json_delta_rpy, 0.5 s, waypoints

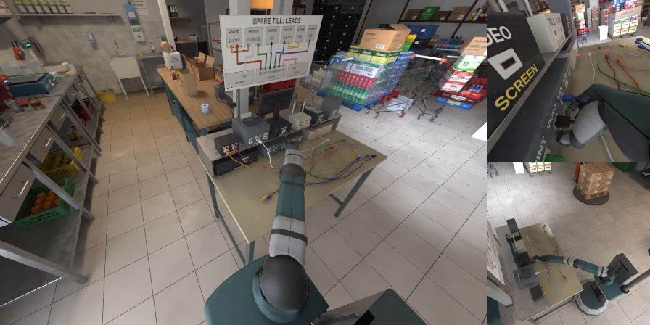R 712 -570 53, 78 6 -63, -10 -97 -22, 21, tips 14 21 124, 16 72 126, 6 43 74. Base. Head -28 42. Camera 14 133 766, 65 -35 -67, -47 -88 0

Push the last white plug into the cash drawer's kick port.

{"arm": {"position": {"x": -45.6, "y": -2.7, "z": 27.0}, "rotation": {"roll": -0.6, "pitch": 0.7, "yaw": -1.4}, "thumb": {"thumb_x": 0.2, "thumb_y": 0.1, "thumb_z": 0.0}, "index": {"index_x": -0.2, "index_y": -0.2, "index_z": 0.0}, "middle": {"middle_x": 0.0, "middle_y": 0.8, "middle_z": 0.5}}}
